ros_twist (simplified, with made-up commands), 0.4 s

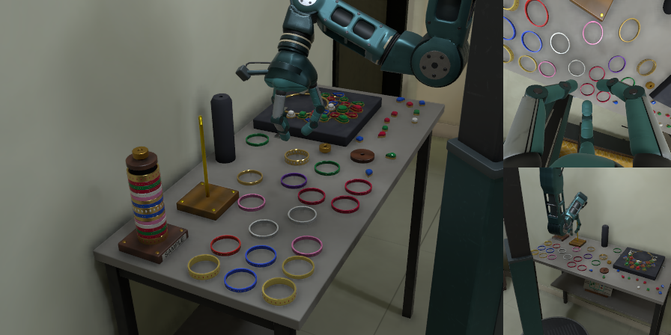R 246 238 188, 0 0 -100, 58 -81 0, 36, tips 0 -26 152, 23 13 153, -23 13 152. Base. Camera -772 722 739, 81 -31 -49, -38 -92 -5

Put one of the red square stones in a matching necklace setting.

twist: {linear: {x: 0.001, y: -0.001, z: -0.001}, angular: {x: 0.00, y: 0.00, z: 0.00}}
gripper: {position: 0.036}
thumb: {thumb_x: 0.000, thumb_y: 0.000, thumb_z: 0.000}
index: {index_x: 0.000, index_y: 0.000, index_z: 0.000}
middle: {middle_x: 0.000, middle_y: 0.000, middle_z: 0.000}
cmd_vel: {linear: {x: -0.125, y: 0.014}, angular: {z: -0.587}}
